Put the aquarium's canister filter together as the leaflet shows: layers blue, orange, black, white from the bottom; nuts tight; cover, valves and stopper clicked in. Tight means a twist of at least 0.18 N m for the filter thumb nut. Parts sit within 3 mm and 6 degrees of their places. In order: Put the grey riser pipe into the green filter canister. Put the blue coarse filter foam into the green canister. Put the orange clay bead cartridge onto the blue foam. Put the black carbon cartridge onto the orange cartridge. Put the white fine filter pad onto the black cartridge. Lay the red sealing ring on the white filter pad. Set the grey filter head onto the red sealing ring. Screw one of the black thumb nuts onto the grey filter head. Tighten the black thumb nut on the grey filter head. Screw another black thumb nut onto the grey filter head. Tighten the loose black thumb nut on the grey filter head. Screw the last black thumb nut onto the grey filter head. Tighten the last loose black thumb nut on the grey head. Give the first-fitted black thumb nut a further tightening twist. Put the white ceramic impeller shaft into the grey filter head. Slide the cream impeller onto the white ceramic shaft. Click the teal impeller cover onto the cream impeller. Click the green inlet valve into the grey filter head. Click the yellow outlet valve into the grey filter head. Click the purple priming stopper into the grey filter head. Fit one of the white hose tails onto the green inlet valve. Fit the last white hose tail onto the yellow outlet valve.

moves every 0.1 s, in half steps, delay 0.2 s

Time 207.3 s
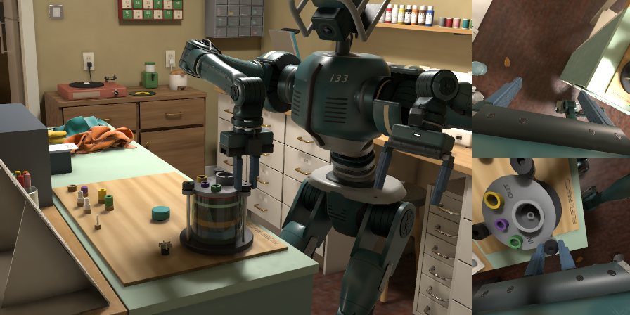C516 R506603560500600499594500534026e475540628 L582592513476594476431500572110e662566546

R502500502500616498500
R502500502500618498500
R502500502500618498500e516472499
R502500500500612498500
R502500500500586498500
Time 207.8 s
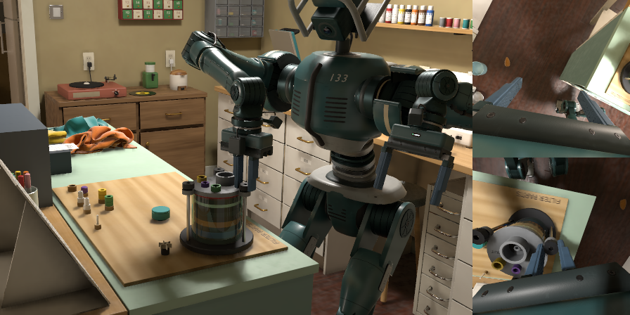C516 R505604560500600499564499423026e478532628 L582592513476594476431500572110e662565546

R502500500500558500500
R500500500500528500500
hold
hold
hold
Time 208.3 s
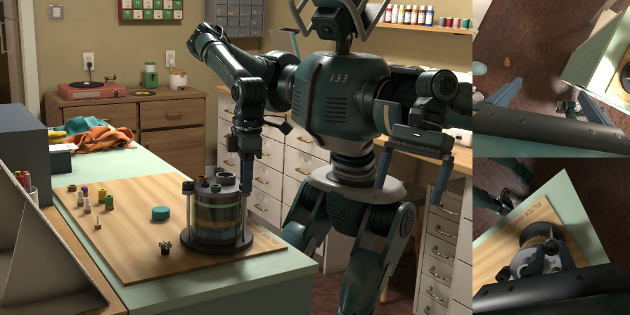C516 R506604560500600499514499401027e480530628 L582592513476594476431500572110e662565546

hold
R498500500500502500510
hold
R500500500
hold
R502490500
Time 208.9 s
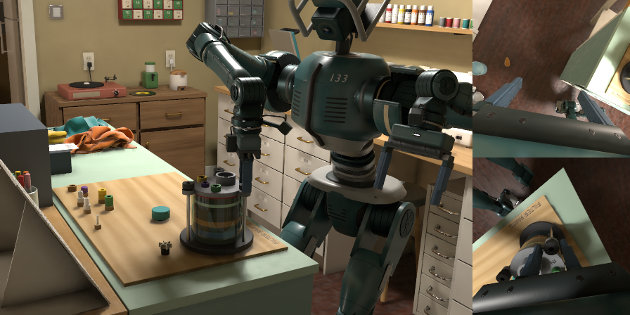C516 R506604560500600499512499401037e480530628 L582592513476594476431500572110e662565546

R500474500
R496462501500490500500
R488458502500476500500
R474460504500460502500
R453468512501442504500
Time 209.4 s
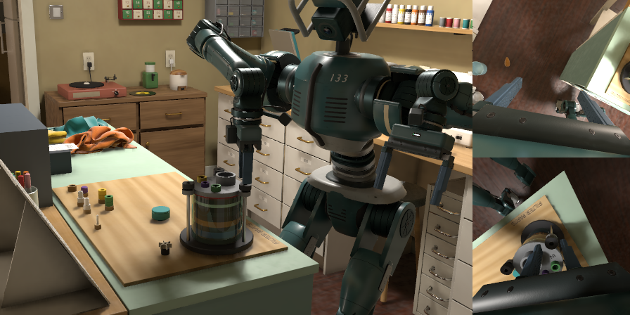C516 R505597560500600499518499402037e480528629 L582592513476594476431500572110e662565546

R434480517501426504497
R418498522501414504500
R409512523501404504500
R405522524501398504500
R405528524501396506500
